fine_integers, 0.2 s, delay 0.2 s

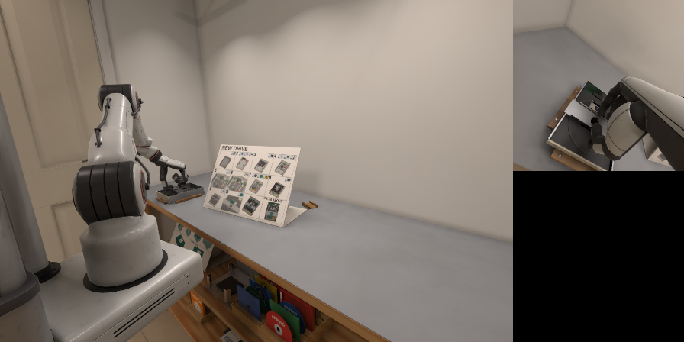R 625 515 49, 3 -2 -100, 97 -26 3, 9, tips 24 44 154, 25 87 156, 9 61 105, -14 57 94, -30 56 84. Base. Camera -203 -539 419, 81 54 -23, 54 -84 -7
62465,51505,4853,24649,18943,205,886,2446,4426,15431,2506,8748,15636,894,6135,10481,-1427,5725,9353,-3023,5578,8422,0,0,0

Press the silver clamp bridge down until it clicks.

62389,51433,4037,24649,18954,232,893,2441,4473,15407,2509,8831,15674,888,6203,10539,-1447,5731,9363,-3005,5584,8419,1,11,0
